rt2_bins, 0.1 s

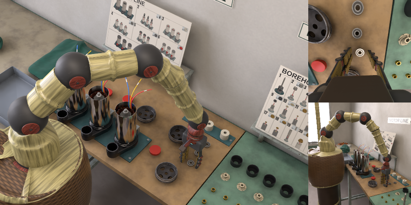R 534 -351 26, 0 0 -100, -1 -100 0, 54. Base. Camera -481 -851 1594, 56 39 -73, 60 -80 4

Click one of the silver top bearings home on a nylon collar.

0 128 128 128 128 128 128 151 128 128 128
